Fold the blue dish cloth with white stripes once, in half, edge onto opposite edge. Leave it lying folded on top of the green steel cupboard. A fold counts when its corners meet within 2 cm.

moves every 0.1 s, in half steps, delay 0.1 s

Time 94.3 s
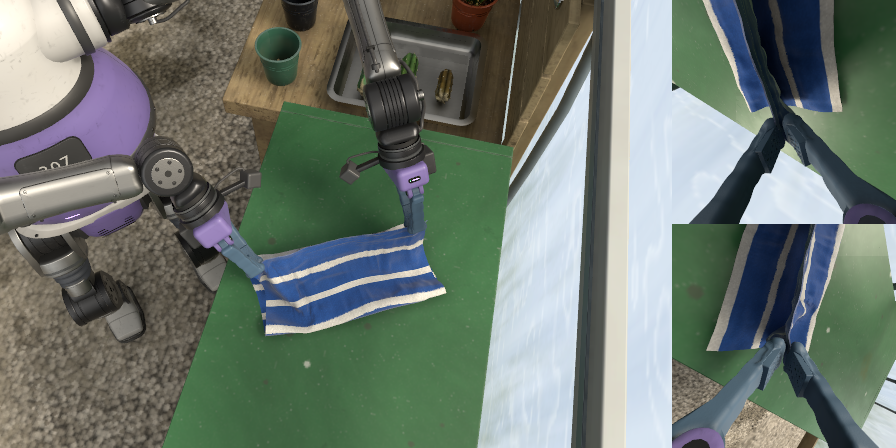C564 R470703330550579465526448419001e368647321 L533703350525585453474552581002e493640450

hold
hold
hold
hold
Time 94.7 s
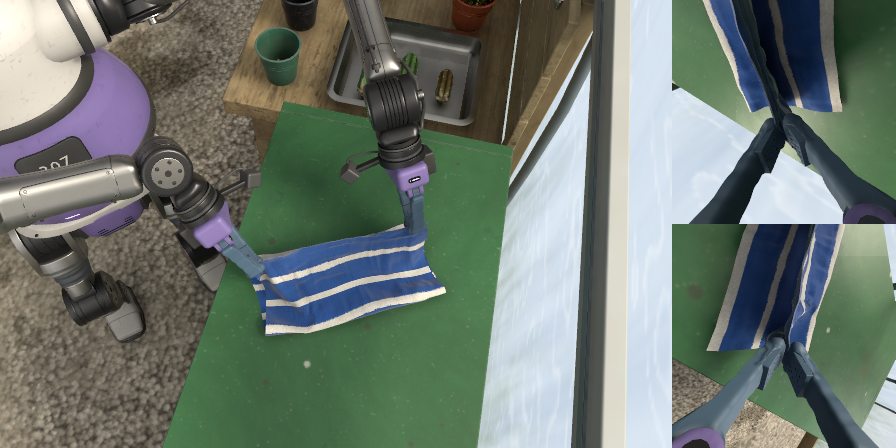C564 R470703330550579465526448419001e368647321 L533703350525585453474552581002e493640450

hold
hold
hold
hold
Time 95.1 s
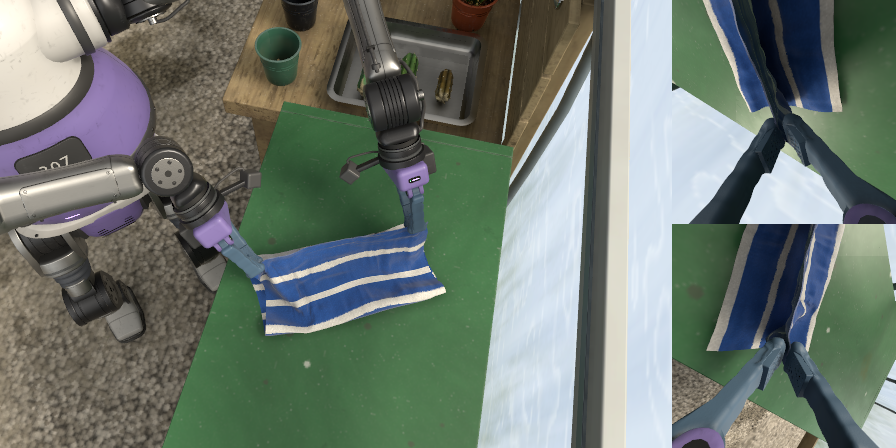C564 R470703330550579465526448419001e368647321 L533703350525585453474552581002e493640450

hold
hold
hold
hold
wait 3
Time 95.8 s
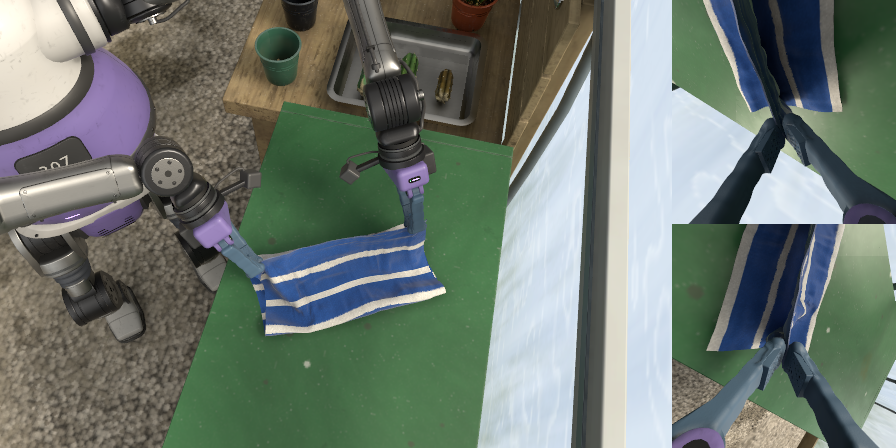C564 R470703330550579465526448419001e368647321 L533703350525585453474552581002e493640450

hold
hold
hold
hold
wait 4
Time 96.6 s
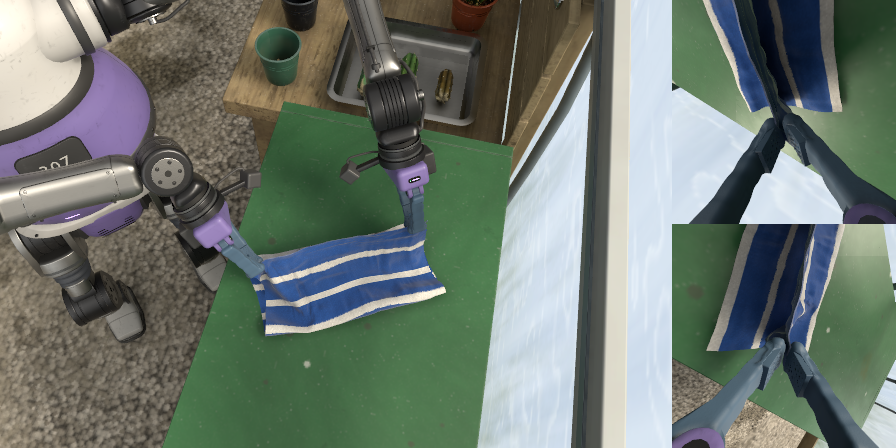C564 R470703330550579465526448419001e368647321 L533703350525585453474552581002e493640450

hold
hold
hold
hold
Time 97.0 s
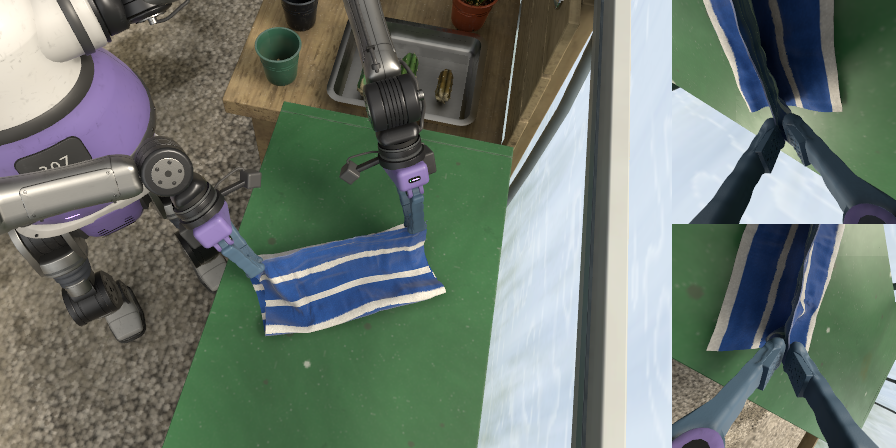C564 R470703330550579465526448419001e368647321 L533703350525585453474552581002e493640450

hold
hold
hold
hold
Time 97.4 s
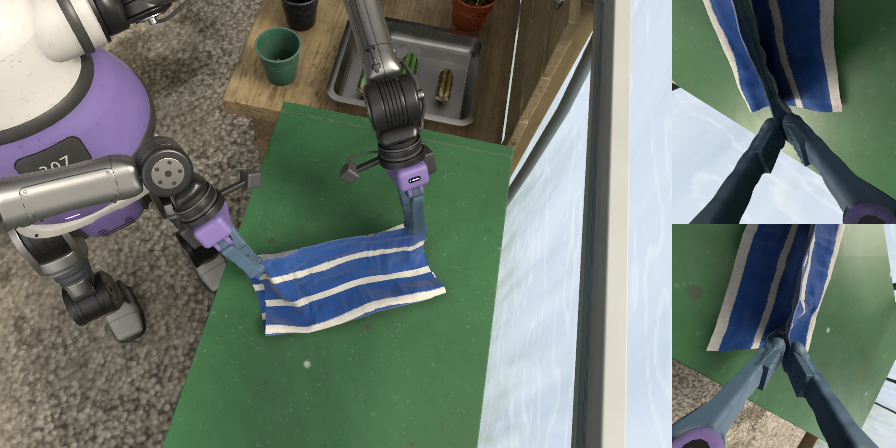C564 R470703330550579465526448419001e368647321 L533703350525585453474552581002e493640450

hold
hold
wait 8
R497506507498502500500 L499508506498502498500
R495514513494504501500 L498516511494502499500
